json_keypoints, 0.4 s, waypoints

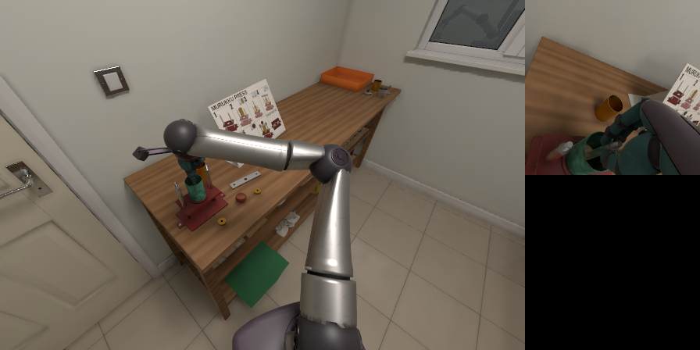R 560 228 187, 0 0 -100, 100 9 0, 4, tips 15 35 124, 24 55 126, 6 54 125, -10 40 64, -21 39 58. Base. Camera 23 133 649, 70 -19 -68, -26 -97 0
{"arm": {"points": [559.9, 228.9, 307.1, 547.6, 227.3, 187.1, 571.5, 229.5, 187.0], "thumb": [15.1, 35.4, 124.2], "index": [23.7, 54.9, 125.7], "middle": [6.3, 54.1, 125.3], "ring": [-9.8, 40.3, 64.4], "little": [-21.2, 39.3, 58.5]}, "base": [0.0, 0.0, 0.000]}

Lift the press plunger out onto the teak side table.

{"arm": {"points": [559.8, 228.9, 338.7, 549.5, 227.5, 218.8, 569.4, 229.4, 218.7], "thumb": [16.0, 43.6, 121.9], "index": [22.6, 49.0, 123.9], "middle": [6.3, 51.1, 123.8], "ring": [-9.8, 40.2, 60.5], "little": [-20.4, 39.3, 54.9]}, "base": [0.2, -0.1, 0.000]}
